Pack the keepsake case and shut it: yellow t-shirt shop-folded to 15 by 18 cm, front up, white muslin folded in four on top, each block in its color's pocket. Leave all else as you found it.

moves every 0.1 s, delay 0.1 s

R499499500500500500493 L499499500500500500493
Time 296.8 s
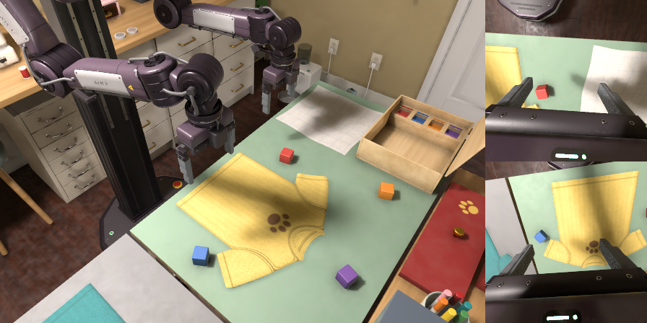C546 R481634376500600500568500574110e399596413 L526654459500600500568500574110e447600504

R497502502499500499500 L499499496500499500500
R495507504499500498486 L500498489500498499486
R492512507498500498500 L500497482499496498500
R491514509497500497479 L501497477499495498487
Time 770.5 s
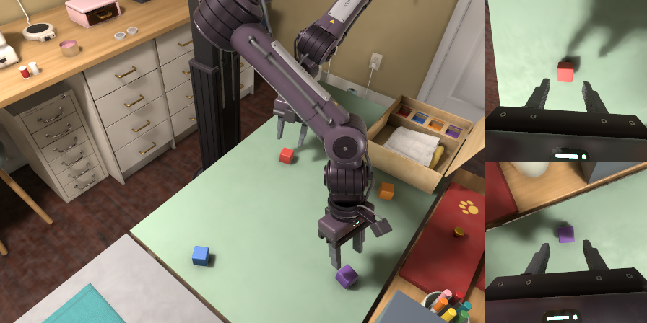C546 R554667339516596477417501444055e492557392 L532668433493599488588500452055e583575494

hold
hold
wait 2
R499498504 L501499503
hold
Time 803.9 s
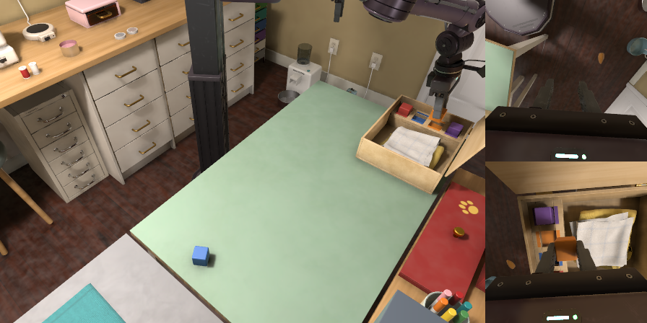C546 R644657450516598487435500424033e572562425 L592643580506600497541500591041e548555641

R508502508500501500500
R505504506
R504507505
R503509504
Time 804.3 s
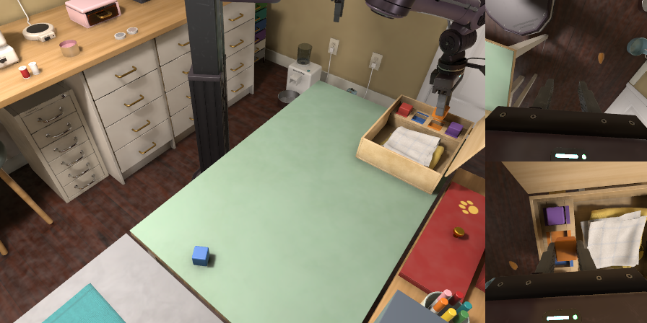C546 R648659454515598486435500424033e575563432 L592643580506600497541500591041e548555642

R503511503
R503511503
R502510503
R500509502
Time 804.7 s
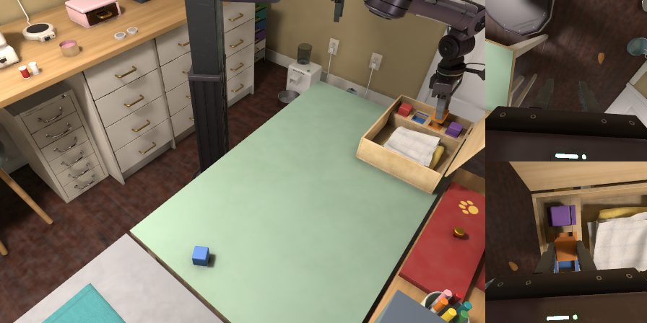C546 R650664456515598486435500424033e577566438 L592643580506600497541500591041e548555642

R500507501
R500504500
hold
hold
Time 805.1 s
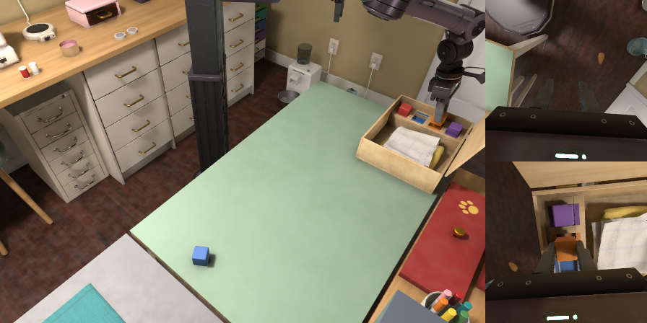C546 R651667457515598486435500424033e577568441 L592643580506600497541500591041e548555642

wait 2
R498499498
R497499498
R497499498
hold
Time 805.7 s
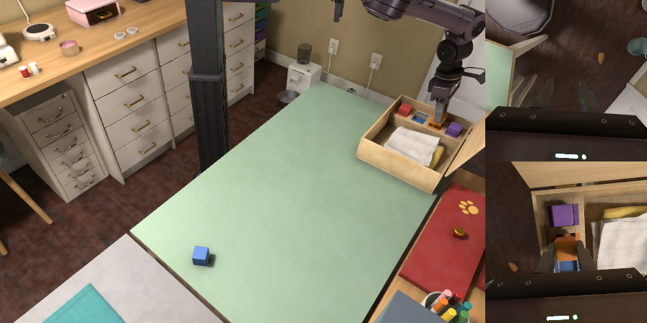C546 R651667456515598486435500424033e577568441 L592643580506600497541500591041e548555642

hold
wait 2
R499500499
R499502499
R499502499
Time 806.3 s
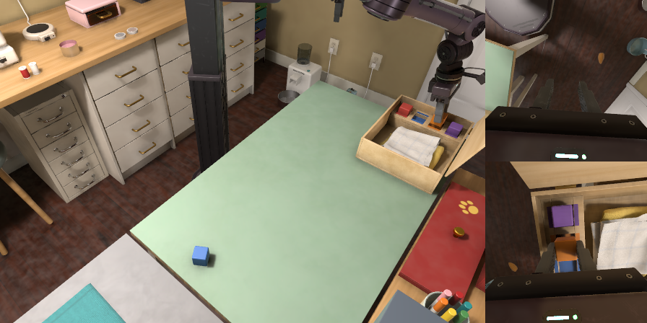C546 R651667456515598486435500424033e577568441 L592643580506600497541500591041e548555642

R499502499
R498503499
R498504499
R498504499
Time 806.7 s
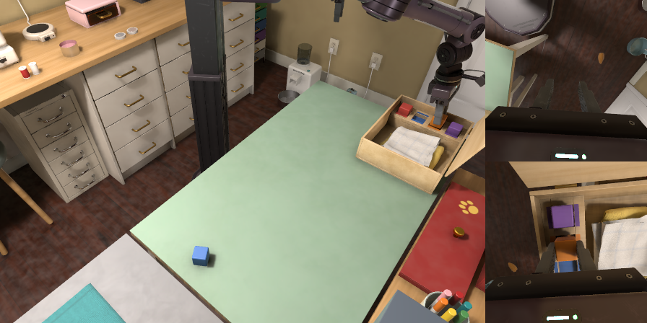C546 R651669456515598486435500424033e577569442 L592643580506600497541500591041e548555642

R498505499
R498505499
R498504500
R498503500500500500510
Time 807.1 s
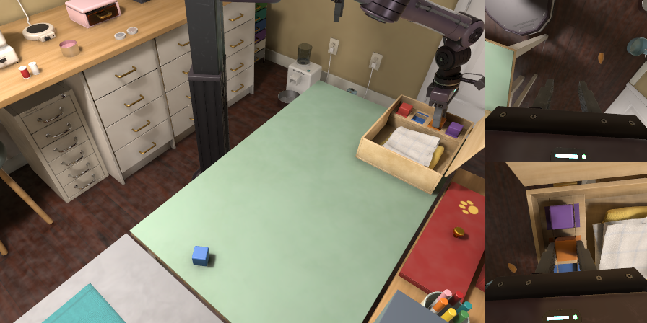C546 R651672456515598486435500424033e577571443 L592643580506600497541500591041e548555642

R498501499500500500508
hold
hold
hold
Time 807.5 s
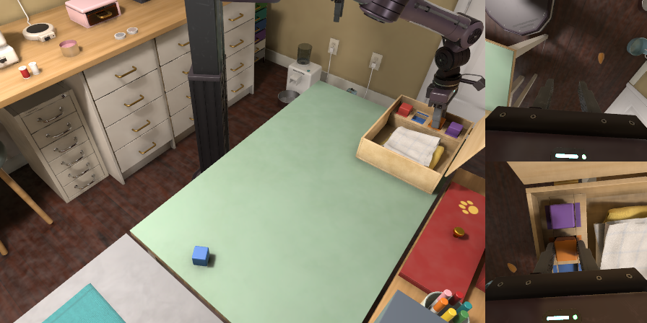C546 R651672456515598486435500424041e577571444 L592643581506600497541500591041e548555642

hold
hold
hold
R497494499
R497490500
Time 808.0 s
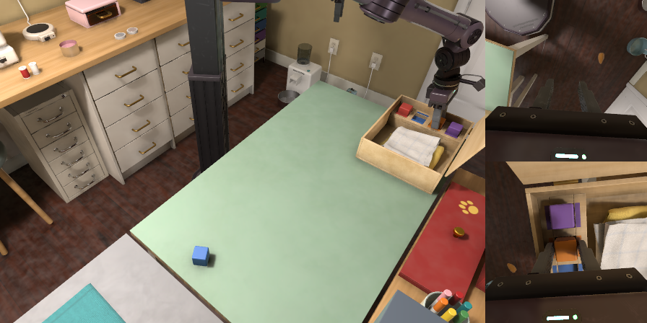C546 R651672456515598486435499424041e577571444 L592643581506600497541500591041e548555642

R497487500
R497485500
R497483499
R496483500
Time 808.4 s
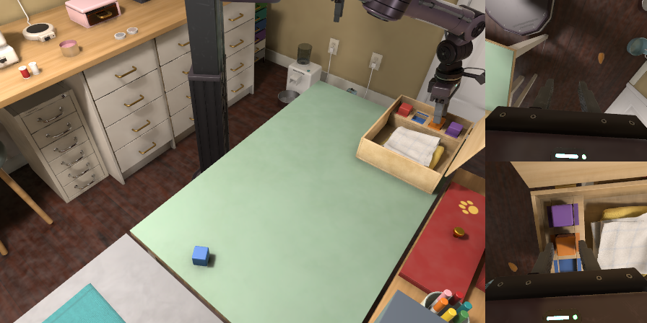C546 R651667456516598486435500424041e577568441 L592643580506600497541500591041e548555642

R495484499
R495486499
R492488496e499491492
R489489493500501500500
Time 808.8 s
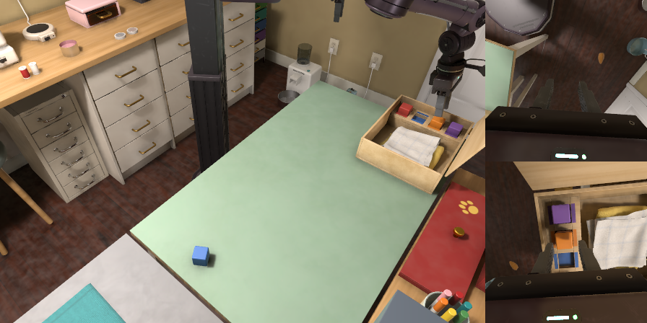C546 R649660456515598486435500424041e576565436 L592643580506600497541500591041e548555642

R483490486500503500500
R478490481500504500503
R474490476500504500500
R470491473501505500500
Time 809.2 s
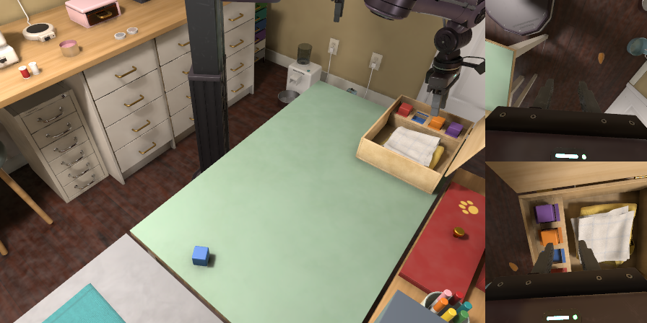C546 R642656450515598485431500427041e573561426 L592643580506600497541500591041e548555642

R467493471501506500500
R467494471500506500500
R468496472500506500500
R469497473500505500500
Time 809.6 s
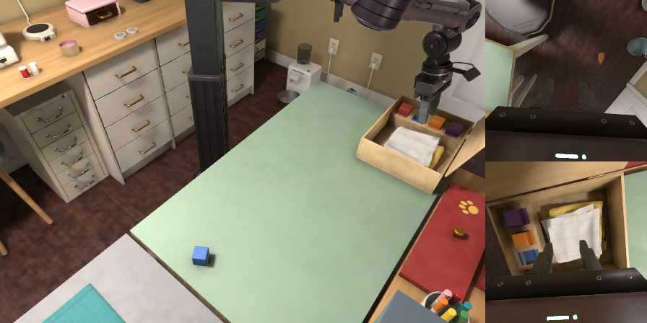C546 R628653438514598484425500433044e562559411 L592643580506600497541500591041e548555642

R469499475500505501500
R469499476500505501500
R468499476500506500500
R467500476500506500500
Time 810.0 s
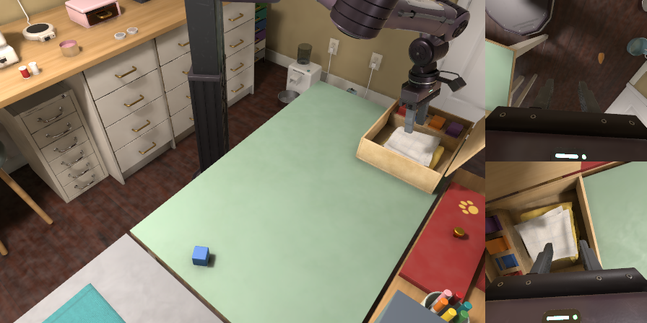C546 R614652427513598483420500440044e550558400 L592643580506600497541500591041e548555641

R465500475501506501500
R464500475501506501503
R464499475500506500500
R464499475500506500500
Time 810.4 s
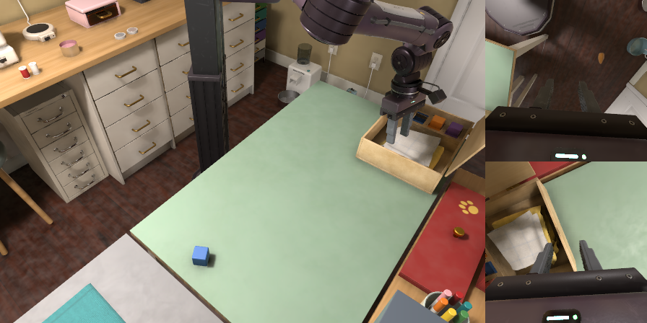C546 R599653416511598483415500447044e536556392 L592643580506600497541500591041e548555641

R463500476501506501500
R462500476501506501500
R462500476501506500500
R461500476500506500500
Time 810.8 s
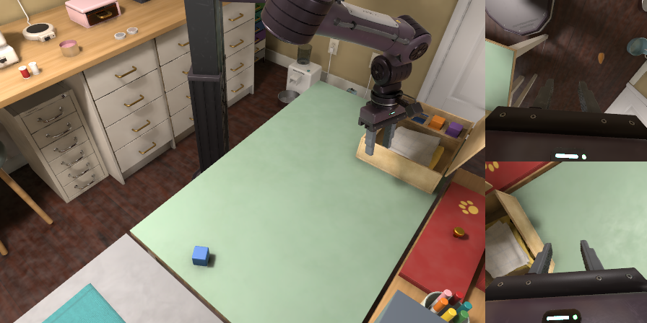C546 R583653405509598483410500455047e519553387 L592643580506600497541500591041e549555641

R461499476500506501500
R462499477501506501503
R463499478501506500500
R462499478500506500500
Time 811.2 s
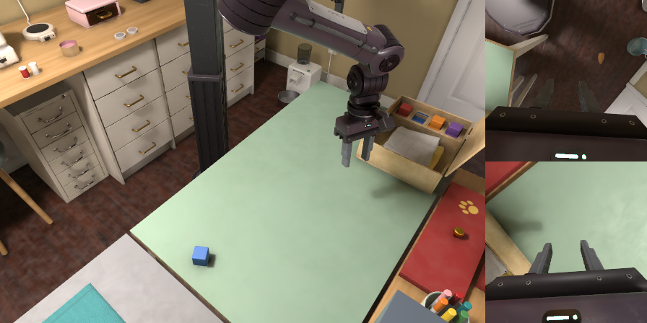C546 R566653395507598483407500464047e502549386 L592643580506600497541500591041e549555641

R463499479500506500500e466491506
R464500480500506500500e467492508
R465500480500506500500e470491509
R465499481500506500500e474491509
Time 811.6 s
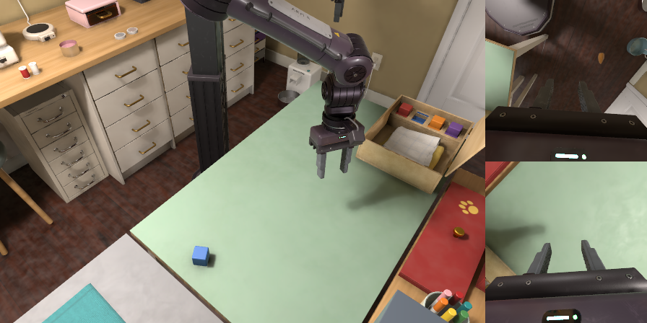C546 R550653386505598483404500473050e486544389 L592643580506600497541500591041e549555641

R464500481500506500500e476490510
R464501481500505500500e477490511
R463503481500505500500e477491512
R461504482500506500500e479493512
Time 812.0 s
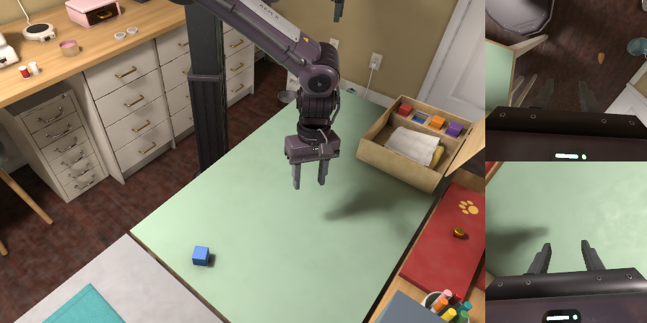C546 R535653377504598483402500481050e475539394 L592643580506600497541500591041e549555641

R460505481500506500500e481491512
R459507481500506500500e484493511
R458508481500506500500e486495510
R458509482500506500500e488496509
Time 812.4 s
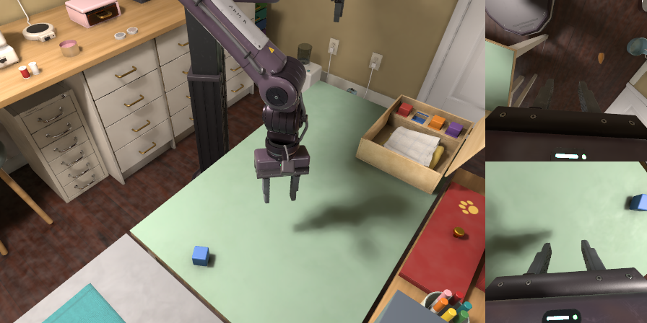C546 R517656369502599483400500490050e466536399 L592643580506600497541500591041e549555641

R459509483500506500500
R459509483500506500500
R460509483499506500500
R462510485499506500500e494503504
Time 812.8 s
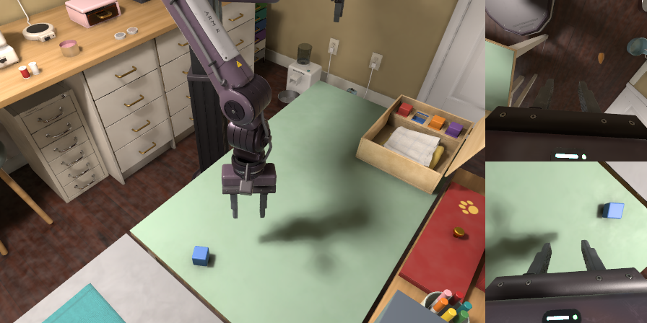C546 R499661361500599483400500499050e462534403 L592643580506600497541500591041e549555641

R465509486500505500500e495504503
R468509487500505500500e496505502
R471508489500504500500e497507501
R473507491500504500503
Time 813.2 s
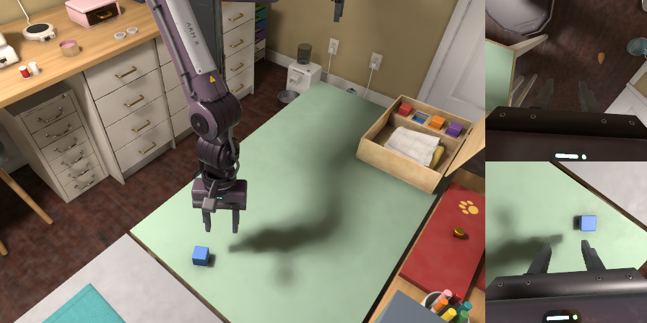C546 R484665355499599483400500507050e460536404 L592643580506600497541500591041e549555641

R478506492500503500500
R482505494499502500500
R488503496499502500500
R492501498
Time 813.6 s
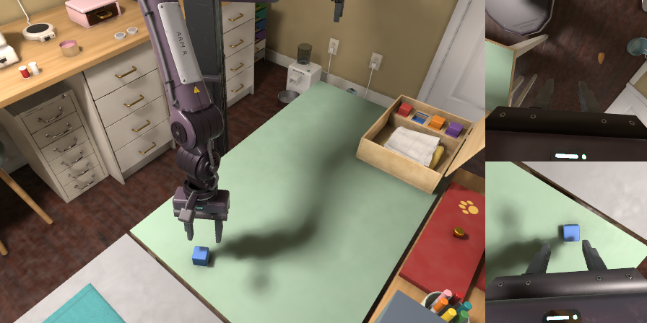C546 R476668352498598483401500511053e459538404 L592643580506600497541500591041e549555641

R496500500
hold
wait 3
R500500502
hold
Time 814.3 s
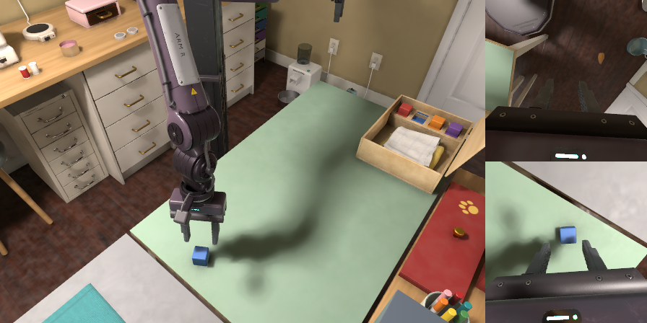C546 R475668351498598483401500512053e459539404 L592643580506600497541500591041e549555641

hold
R499499501
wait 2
R499502500
R498505499500501500497
R498508499
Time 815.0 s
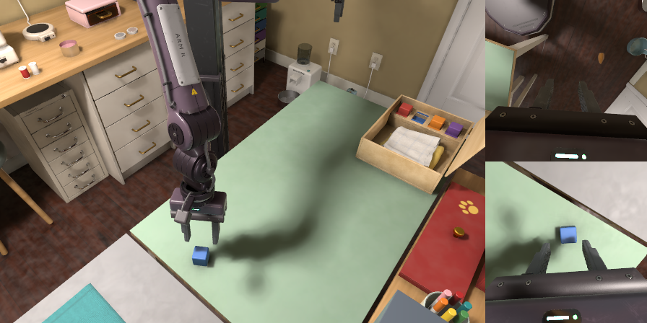C546 R475669351498598483401500512053e460539404 L592643580506600497541500591041e549555641

R497510498
R497511497
R497512498
R498511498
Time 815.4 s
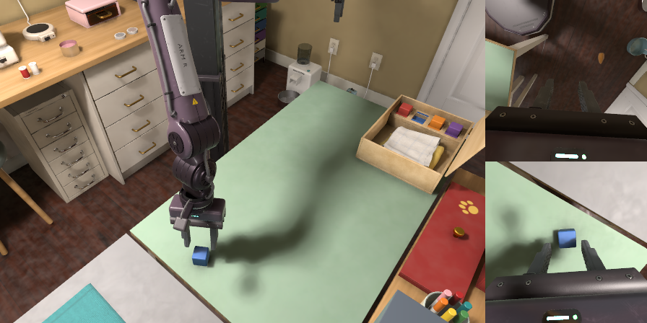C546 R474673350498598483401500513050e461542402 L592643580506600497541500591041e549555641

R498510498
R498509499
R499508499e500510499
R499506498e493514506
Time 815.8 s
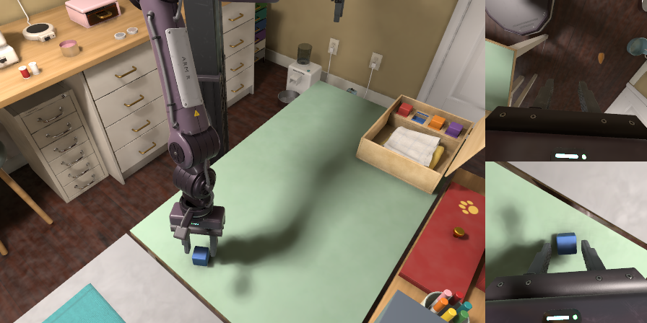C546 R473678349498598483401500513050e463546401 L592643580506600497541500591041e549555641

R498506500500501500497e488518510
R498506501e492516507
R499505501e497508504
R500501501500500500497e499503501
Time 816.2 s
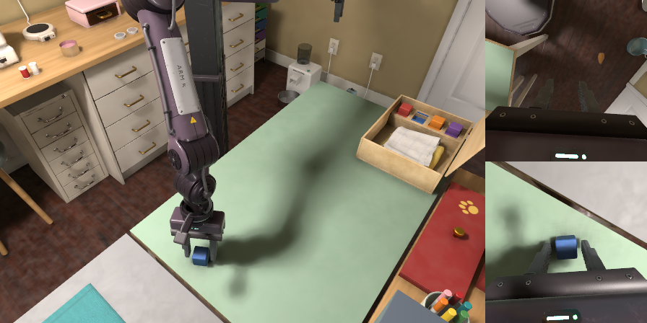C546 R473682348498598483401500514050e460553403 L592643580506600497541500591041e549555641

hold
R499499501
R499499501500500500460
R499499501500500500460
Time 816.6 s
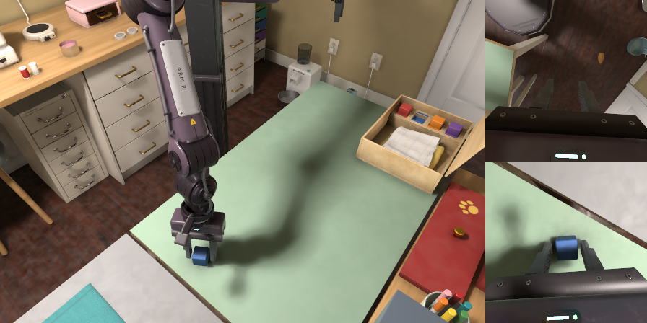C546 R473682348497599483401500514047e460554404 L592643580506600497541500591041e549555641

R499499501500500500466
hold
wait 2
R499496501
R500492501
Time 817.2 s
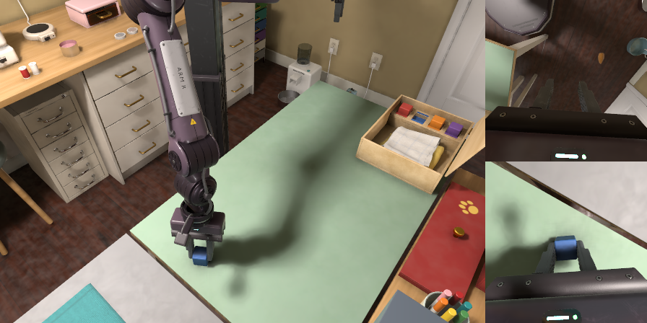C546 R473682348497599483401500514033e460554404 L592643580506600497541500591041e549555641

R500488501
R500485502
R501484503
R501484503
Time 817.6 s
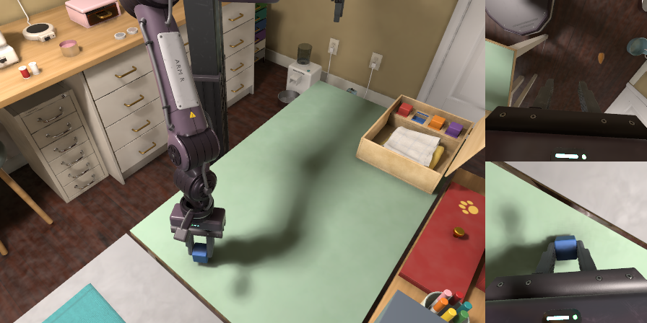C546 R474678349497599483401500514033e458550404 L592643580506600497541500591041e549555641

R501485503
R502487503
R504488505500499499500
R506489507
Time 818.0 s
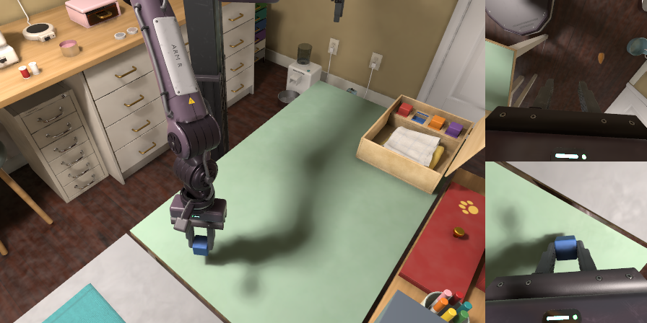C546 R475671350497599483401500514033e457545406 L592643580506600497541500591041e549555641

R511489509500498500500
R516490511500497500500
R522490513500496500500e498496502
R525489515500496500500
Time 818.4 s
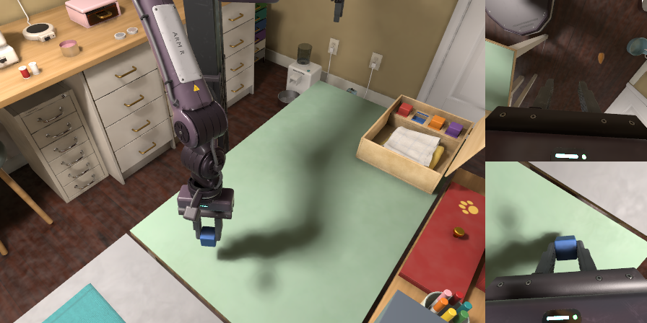C546 R480667353498599483401500511033e456541407 L592643580506600497541500591041e549555641

R528489517500495500500
R530490520500495500500
R534491521500494500500
R536491521500493500500e506500495
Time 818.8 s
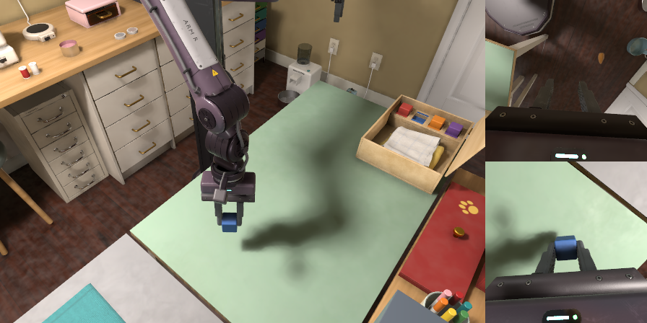C546 R492662360499598483400500504033e456539407 L592643580506600497541500591041e549554641

R538492522500493499500e506502495
R538492523500493500500e509502492
R539492524500493500500e511504490
R540493524500493500500e514506488
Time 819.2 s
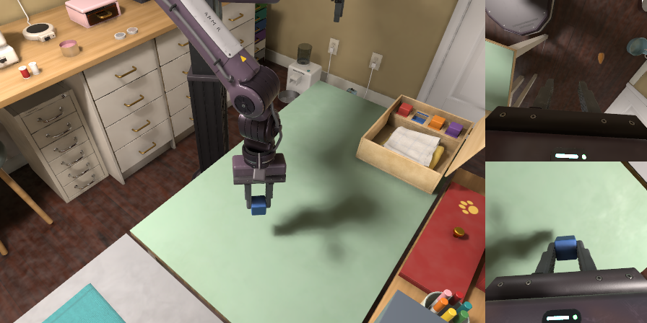C546 R509659369501598482400500493033e459539405 L592643580506600497541500591041e549555641

R539495524500493500500
R539496524501493500500
R537496524501493500500
R535497524500494499500
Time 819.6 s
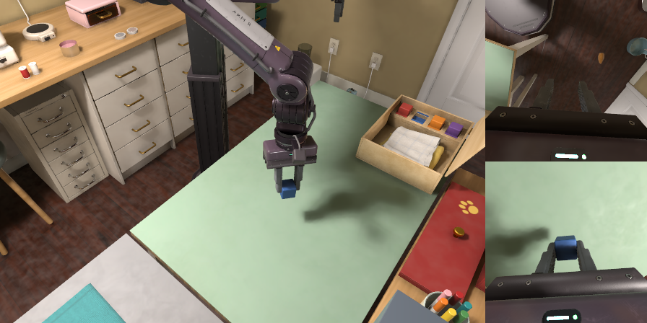C546 R527657380503599483402500482033e467542398 L592643580506600497541500591041e549555641

R534498524500494499500e526509486
R535498525500493500500e530512486
R536498525500493500500
R537499526500492500500
